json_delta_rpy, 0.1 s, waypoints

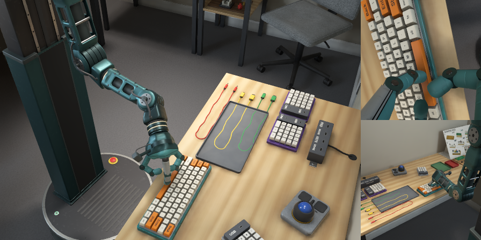R 512 -119 848, 32 -25 -92, -71 57 -40, 10, tips 0 1 150, 17 10 113, -17 10 113. Base. Camera 959 -688 1784, -42 60 -69, 82 57 0

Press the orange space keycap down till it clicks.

{"arm": {"position": {"x": -0.5, "y": -1.2, "z": 8.8}, "rotation": {"roll": 0.9, "pitch": 2.1, "yaw": -0.2}, "thumb": {"thumb_x": 0.0, "thumb_y": -1.7, "thumb_z": 2.1}, "index": {"index_x": 0.2, "index_y": -0.1, "index_z": -0.1}, "middle": {"middle_x": 0.2, "middle_y": 0.3, "middle_z": -0.6}}, "base": {"forward": 0.2, "left": 0.0, "turn_left": 0.0}}
